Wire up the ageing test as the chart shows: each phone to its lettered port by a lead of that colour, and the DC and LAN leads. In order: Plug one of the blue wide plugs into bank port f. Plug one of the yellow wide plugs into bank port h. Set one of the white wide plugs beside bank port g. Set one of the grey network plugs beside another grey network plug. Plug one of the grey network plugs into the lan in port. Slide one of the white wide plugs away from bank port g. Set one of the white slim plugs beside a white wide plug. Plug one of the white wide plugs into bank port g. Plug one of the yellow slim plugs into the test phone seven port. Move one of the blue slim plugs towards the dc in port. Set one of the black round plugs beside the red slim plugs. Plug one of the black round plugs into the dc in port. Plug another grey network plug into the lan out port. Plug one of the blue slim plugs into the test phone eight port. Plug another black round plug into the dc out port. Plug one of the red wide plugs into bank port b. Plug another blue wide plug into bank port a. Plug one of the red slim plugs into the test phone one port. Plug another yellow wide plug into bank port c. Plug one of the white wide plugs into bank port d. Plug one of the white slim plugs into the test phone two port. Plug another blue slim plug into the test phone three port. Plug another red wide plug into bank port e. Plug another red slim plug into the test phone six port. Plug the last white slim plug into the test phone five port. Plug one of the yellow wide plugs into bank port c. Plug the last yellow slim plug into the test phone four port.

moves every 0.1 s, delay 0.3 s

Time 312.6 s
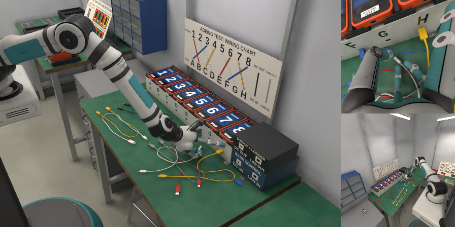C535 R529707489560570538459568439030t500477646i613463629m514518646r486519647l393465634e429583476

R499502500t500504498i493502506m497497498r502498499l506502505
R499502499t500503499i494502505m498497499r502499500l506502505
R499501499t500500501i494502505m500499500r500501500l505502504
R499501499t500502500i494502505m499499500r501501500l504501503
R499502499t500500501i494502504r500502501l503501502
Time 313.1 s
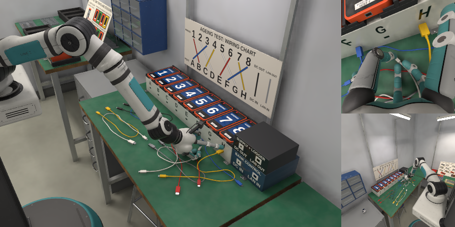C535 R529710489560570538459568439018t500483644i608465633m510514644r490512644l393465635e430585476

R499502499t500502499i495502503m499499500r501501501
R499502498t500501500i497501502r500503502l502501501
R499502498t500502499i495502503m499499500r501503502l503501502
R499502499t500502499i495502503m498498499r502503501l504501502
Rt500500501i496501502m499500500r501505502l504502503
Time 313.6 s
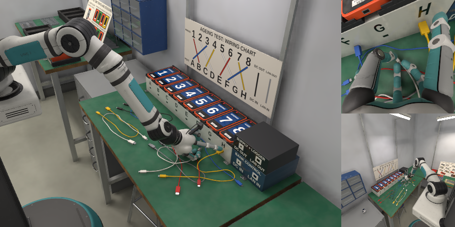C535 R528710488560570538459568439014t500484644i600467640m510513644r491508642l399467639e430585475

R499501499t500501500i497501501m499499500r502504502l503501502
Rt500502500i497501501m499499500r502504502l503501502
Rt500503499i496501502m498498500l501500500
Rr502503501
Rt500502499m498498499l501501500
